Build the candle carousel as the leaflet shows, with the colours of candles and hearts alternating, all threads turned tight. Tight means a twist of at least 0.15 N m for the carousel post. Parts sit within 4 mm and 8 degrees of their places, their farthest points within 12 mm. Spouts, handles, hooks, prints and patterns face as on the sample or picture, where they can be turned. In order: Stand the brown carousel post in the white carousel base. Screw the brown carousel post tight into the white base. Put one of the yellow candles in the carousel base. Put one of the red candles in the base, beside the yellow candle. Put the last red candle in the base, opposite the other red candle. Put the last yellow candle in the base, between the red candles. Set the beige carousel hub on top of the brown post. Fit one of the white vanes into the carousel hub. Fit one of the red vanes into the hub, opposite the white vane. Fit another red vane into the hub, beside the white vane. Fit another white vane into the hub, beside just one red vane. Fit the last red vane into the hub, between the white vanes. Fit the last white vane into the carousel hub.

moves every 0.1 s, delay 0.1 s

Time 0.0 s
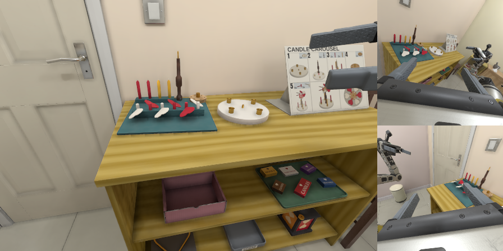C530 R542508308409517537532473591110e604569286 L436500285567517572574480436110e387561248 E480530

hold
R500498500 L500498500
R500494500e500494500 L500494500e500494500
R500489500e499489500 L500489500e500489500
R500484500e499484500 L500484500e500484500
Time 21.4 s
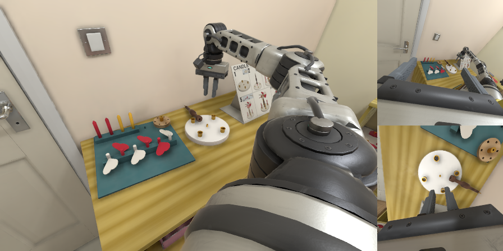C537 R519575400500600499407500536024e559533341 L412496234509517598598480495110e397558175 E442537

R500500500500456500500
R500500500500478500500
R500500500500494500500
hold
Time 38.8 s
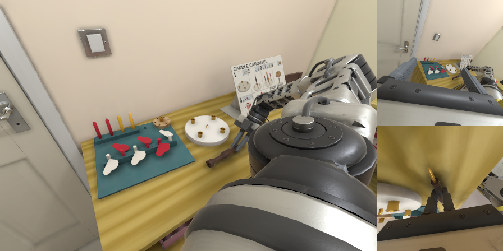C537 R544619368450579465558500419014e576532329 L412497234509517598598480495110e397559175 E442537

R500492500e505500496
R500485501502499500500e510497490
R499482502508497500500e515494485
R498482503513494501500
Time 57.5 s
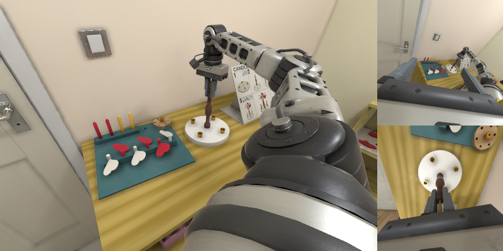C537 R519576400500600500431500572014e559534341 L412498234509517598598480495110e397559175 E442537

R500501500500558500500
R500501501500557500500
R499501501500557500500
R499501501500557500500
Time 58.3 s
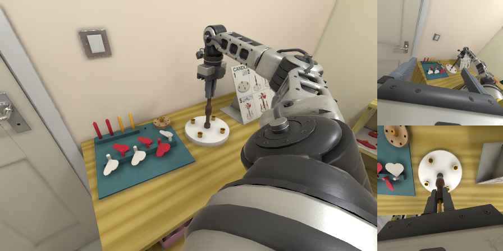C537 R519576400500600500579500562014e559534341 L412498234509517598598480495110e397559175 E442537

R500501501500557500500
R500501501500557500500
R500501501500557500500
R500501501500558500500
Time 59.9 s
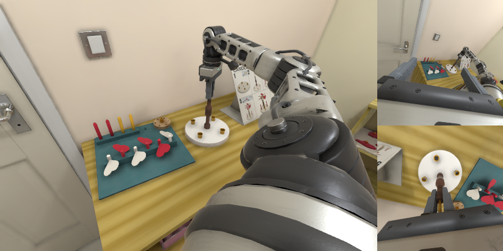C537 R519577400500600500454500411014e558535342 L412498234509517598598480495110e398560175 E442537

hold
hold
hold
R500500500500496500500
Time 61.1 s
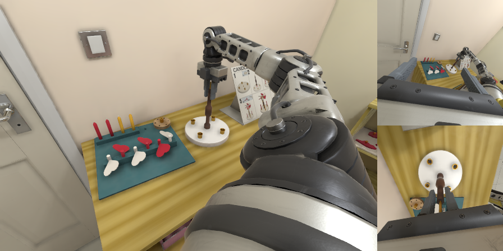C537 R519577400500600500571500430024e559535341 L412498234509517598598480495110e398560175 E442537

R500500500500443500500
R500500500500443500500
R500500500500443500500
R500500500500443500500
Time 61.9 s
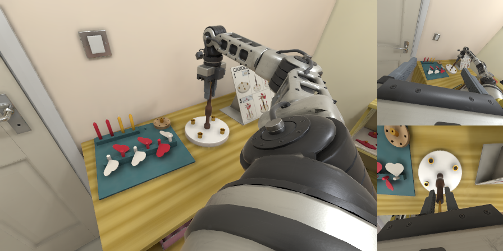C537 R519577400500600500564500577024e559535341 L412498234509517598598480495110e398560175 E442537

R500500500500443500500
R500499500500443500500
R500500500500443500500
R500500500500443500500
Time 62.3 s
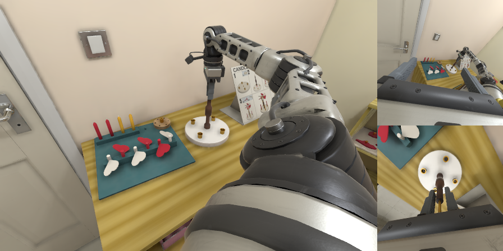C537 R519577400500600500485500599024e559535341 L412498234509517598598480495110e398560175 E442537

R500500500500443500500
R500500500500443500500
R500500500500443500500
R500500500500443500500
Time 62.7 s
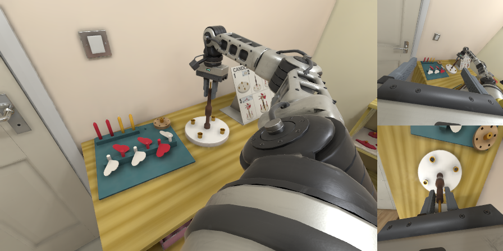C537 R519577400500600500417500556024e559535341 L412498234509517598598480495110e398560175 E442537

R500500500500442500500
R500500500500446500500
R500500500500466500500
R500500500500487499500
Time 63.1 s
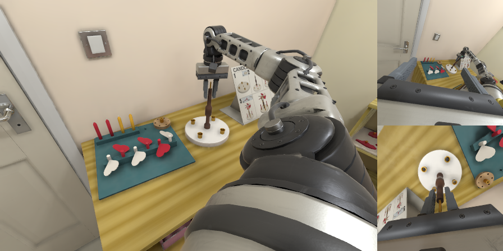C537 R519577400500600500402500481024e559535341 L412498234509517598598480495110e398560175 E442537

hold
R500500500500500500486
hold
hold
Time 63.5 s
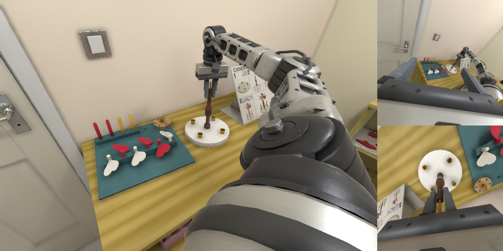C537 R519577400500600500403500476014e558535341 L412498234509517598598480495110e398560175 E442537

hold
R500500500500504500500
R500500500500523500495
R500500500500544500500
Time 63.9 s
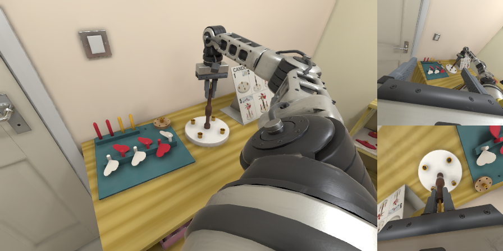C537 R519577400500600500402500482014e558535341 L412498234509517598598480495110e398560175 E442537

R500500500500555500500
R500500500500557500500
R500500500500558500500
R500500500500558500500
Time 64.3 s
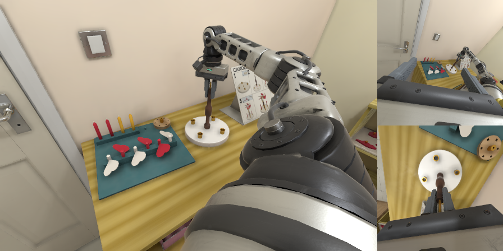C537 R519577400500600500418500557014e558535342 L412498234509517598598480495110e398560175 E442537

R500500500500557500500
R499500500500557500500
R499500500500557500500
R499500500500557500500
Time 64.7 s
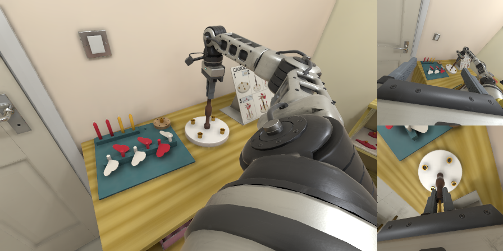C537 R519577400500600500487500599014e558535341 L412498234509517598598480495110e398560175 E442537

R499500501500557500500
R499500501500558500500
R499500501501558500500
R500500501501557500500
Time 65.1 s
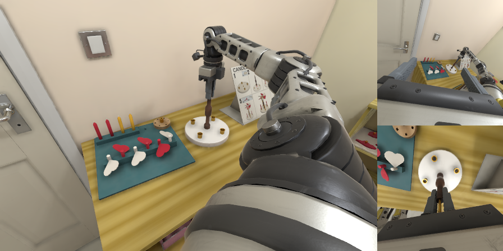C537 R519577400500600500565500576014e558535342 L412498234509517598598480495110e398560175 E442537

R500500501500557500500
R500500502500557500500
R500500502500557500500
R500500502500558500500
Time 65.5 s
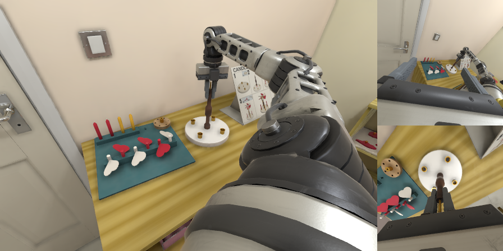C537 R519577400500600500600500504014e559535341 L412498234509517598598480495110e398560175 E442537

R500501502500558500500
R500501502500557500500
R500501501500557500500
R501501501500558500500
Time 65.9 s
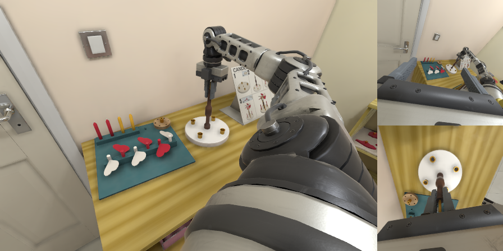C537 R519577400500600500570500428014e559535342 L412498234509517598598480495110e398560175 E442537

R501501501500558500500
R501501501500557500500
R501501501500557500500
R501501501500554500500
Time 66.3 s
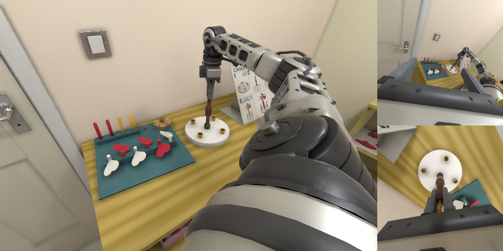C537 R519577400500600500494500400014e559535341 L412498234509517598598480495110e398560175 E442537

R501501501500534500500
R501501501500513500500
hold
hold
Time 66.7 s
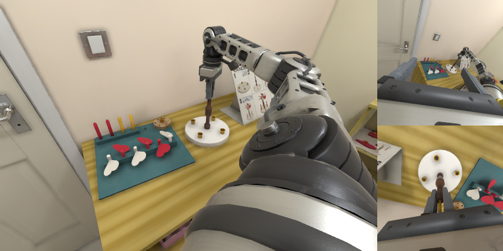C537 R519577400500600500454500411014e558536342 L412498234509517598598480495110e398560175 E442537

R501501500500500500510
hold
hold
hold
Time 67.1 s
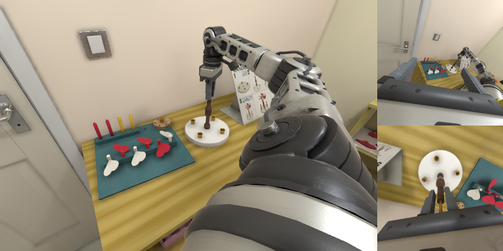C537 R519578400500600500454500411024e559536341 L412498234509517598598480495110e398560175 E442537

R500499500500496500500
R500499500500476500500
R499500500500455500500
R499500500500445500500
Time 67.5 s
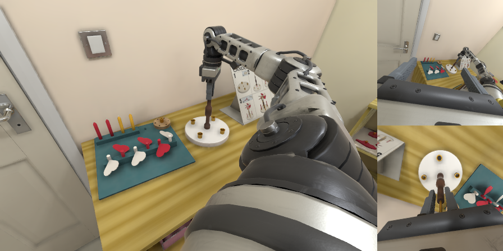C537 R519577400500600500475500403024e559536341 L412498234509517598598480495110e398560175 E442537

R500500500500443500500
R500500500500443500500
R500500500500443500500
R500500500500443500500
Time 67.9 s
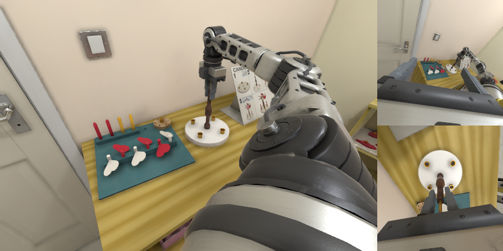C537 R519577400500600500555500416024e559536341 L412498234509517598598480495110e398560175 E442537

R500500500501443500500
R500500500501443500500
R500500500500443500500
R500499501500443500500
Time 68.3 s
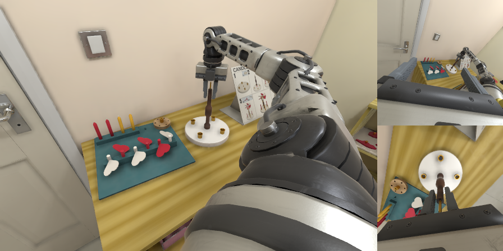C537 R519577400500600501599500484024e559535341 L412498234509517598598480495110e398560175 E442537

R500499501500442500500
R500500500500442500500
R500500499500443500500
R500500500500443500500
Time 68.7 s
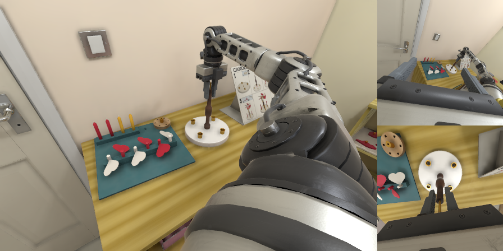C537 R519577400499600500578500563024e559536341 L412498234509517598598480495110e398560175 E442537

R500500500500443500500
R500500500500443500500
R500500500500443500500
R500500500500443500500
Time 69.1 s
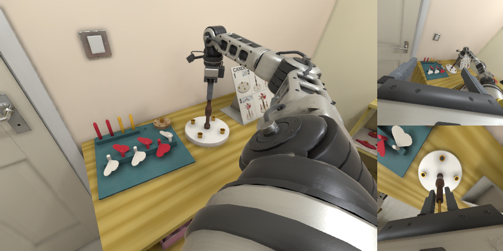C537 R519577400500600500506500600024e559536341 L412498234509517598598480495110e398560175 E442537

R500500500500443500500
R500500500500443500500
R500500500500442500500
R500500500500442500500
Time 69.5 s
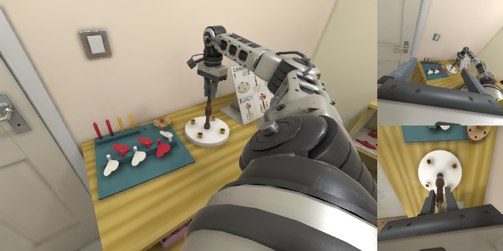C537 R519577400500600499430500572024e558536342 L412498234509517598598480495110e398560175 E442537

R500500500500443500500
R500499500500443500500
R500499500500447500500
R500500500500466500500
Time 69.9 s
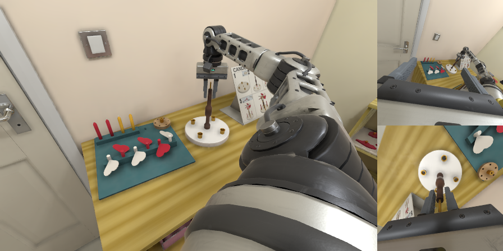C537 R519577400500600500400500497024e558536342 L412498234509517598598480495110e398560175 E442537

R500500500500487500500
hold
R500500500500500500486
hold
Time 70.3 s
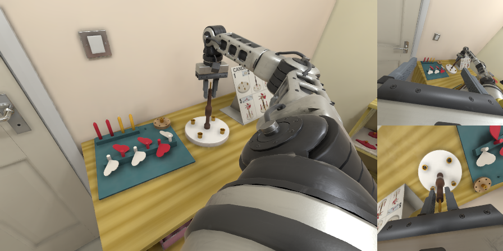C537 R519577400500600500403500476024e558536342 L412498234509517598598480495110e398560175 E442537

hold
hold
R501500500500504500500
R500500500500523500495
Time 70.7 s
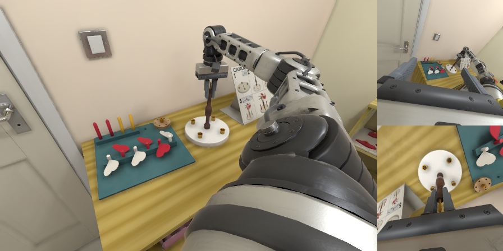C537 R519577400500600500403500477014e558536342 L412498234509517598598480495110e398560175 E442537

R500501500500544500500
R500501500500555500500
R500501500500557500500
R500501500500557500500
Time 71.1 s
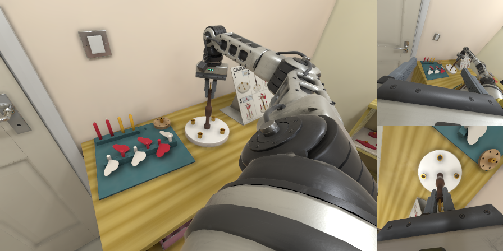C537 R519577400500600500408500539014e558536342 L412498234509517598598480495110e398560175 E442537

R500501500500557500500
R500501500500558500500
R499501500500558500500
R499501500500557500500
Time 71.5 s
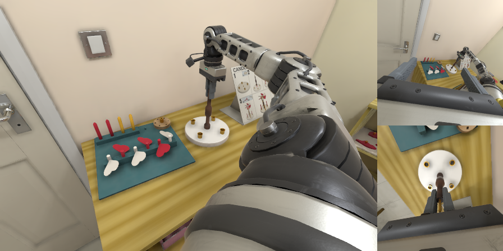C537 R519577400500600500467500594014e559536341 L412498234509517598598480495110e398560175 E442537

R499501501500557500500
R499501501500557500500
R500501501500557500500
R500501501500557500500
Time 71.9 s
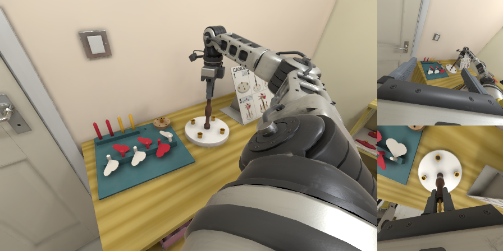C537 R519577400500600500547500588014e558536342 L412498234509517598598480495110e398560175 E442537

R499501501500558500500
R499501501500558500500
R500501501500557500500
R500501502500557500500
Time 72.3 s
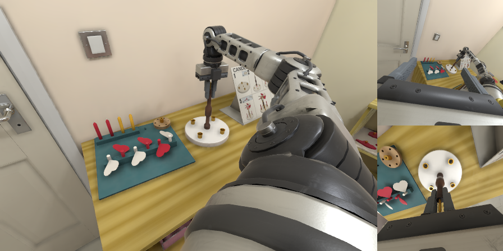C537 R519577400500600500597500524014e559536341 L412498234509517598598480495110e398560175 E442537

R500501502500557500500
R500501502500558500500
R500501502500558500500
R501501501501557500500
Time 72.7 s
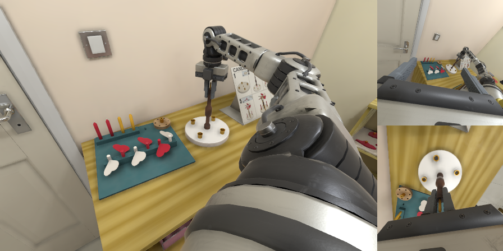C537 R519577400500600500583500444014e558536342 L412498234509517598598480495110e398560175 E442537

R501501501501557500500
R501501501500558500500
R501501501500558500500
R501501501500557500500
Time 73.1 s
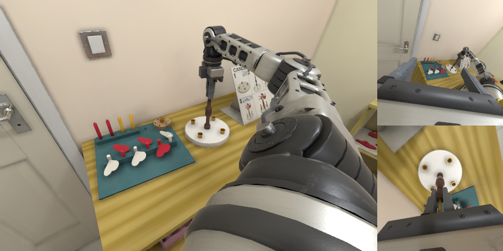C537 R519577400500600500514500401014e559536341 L412498234509517598598480495110e398560175 E442537

R501501501500553500500
R501501501500534500500
R501501501500514500500
hold
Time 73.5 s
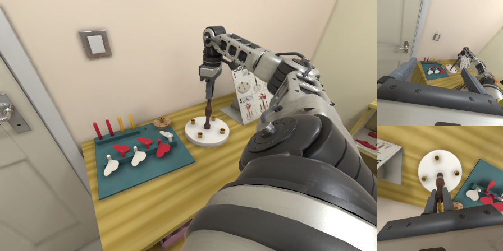C537 R519577400500600500455500411014e558536342 L412498234509517598598480495110e398560175 E442537

hold
R501501500500499500510
hold
hold
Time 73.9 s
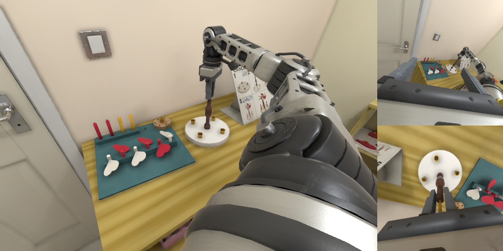C537 R519577400500600500454500411024e558536342 L412498234509517598598480495110e398560175 E442537

hold
R500500500500496500500
R500500501500477500500
R500500501500456500500
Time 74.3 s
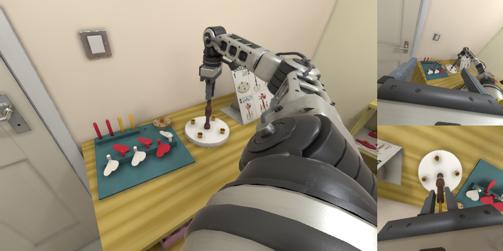C537 R519578400500600500460500408024e558536341 L412498234509517598598480495110e398560175 E442537

R500500500500445500500
R500500500500443500500
R500499500501443500500
R500499500501443500500
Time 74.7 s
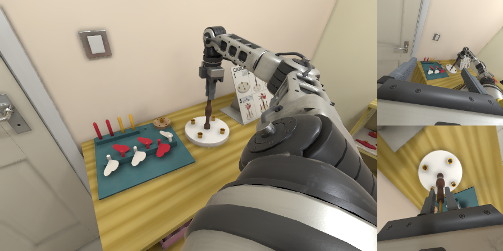C537 R519578400500600500536500407024e558536342 L412498234509517598598480495110e398560175 E442537

R500500500500443500500
R499501500500443500500
R499500500500443500500
R500499500500443500500
